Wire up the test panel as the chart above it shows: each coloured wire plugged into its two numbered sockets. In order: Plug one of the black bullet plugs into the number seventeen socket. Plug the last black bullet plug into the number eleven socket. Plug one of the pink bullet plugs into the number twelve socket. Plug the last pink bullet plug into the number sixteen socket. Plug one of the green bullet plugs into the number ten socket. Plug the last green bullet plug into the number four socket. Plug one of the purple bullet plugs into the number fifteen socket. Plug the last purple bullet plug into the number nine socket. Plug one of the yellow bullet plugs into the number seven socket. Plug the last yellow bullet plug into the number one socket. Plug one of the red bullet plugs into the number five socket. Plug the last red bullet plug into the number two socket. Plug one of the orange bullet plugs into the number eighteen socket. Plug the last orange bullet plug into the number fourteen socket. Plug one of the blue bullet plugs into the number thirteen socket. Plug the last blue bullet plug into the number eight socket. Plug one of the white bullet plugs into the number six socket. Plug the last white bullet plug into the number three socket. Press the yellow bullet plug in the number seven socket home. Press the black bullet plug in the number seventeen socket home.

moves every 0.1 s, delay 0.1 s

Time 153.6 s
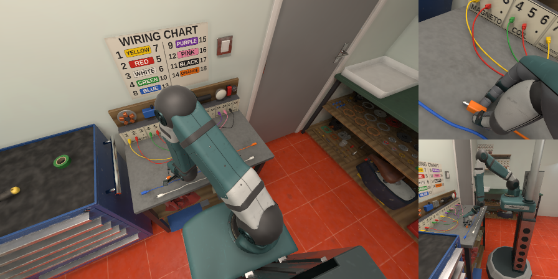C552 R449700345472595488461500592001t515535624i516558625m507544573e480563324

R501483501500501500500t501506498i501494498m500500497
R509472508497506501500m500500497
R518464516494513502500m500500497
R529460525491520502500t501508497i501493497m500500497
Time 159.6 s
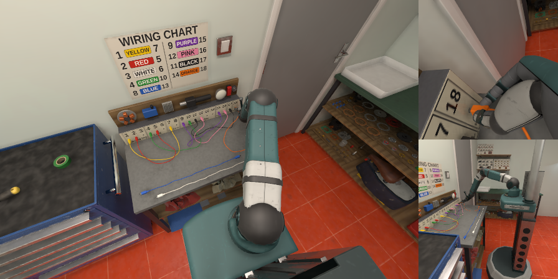C552 R546691461449549570585538536000t516537623i516558625m507545563e541589357

R494499506500500501500
R492499508
R491500511500499501500
R491499513
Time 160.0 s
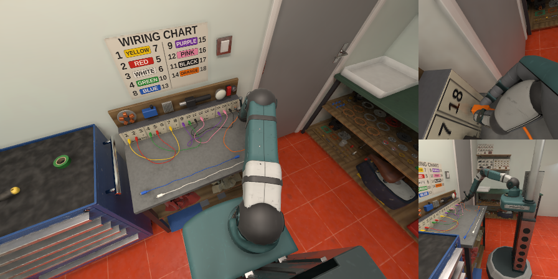C552 R545691462448549570585539535000t515538623i516558625m507545563e540589357

R492499510t504528487
hold
R493499509
hold
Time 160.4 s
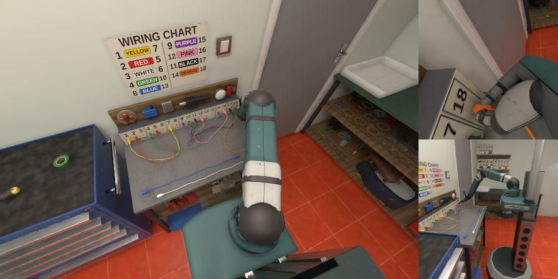C552 R544691464448549570585540535000t512539623i516559625m507545563e539590358

R494500508500499500500t505521491i505476489
R496500505t502507498i502491497
R498501501500500500500t501499500i500501500
R500501500t501496500i500502500
R501500498500500500500t501495500i500503500
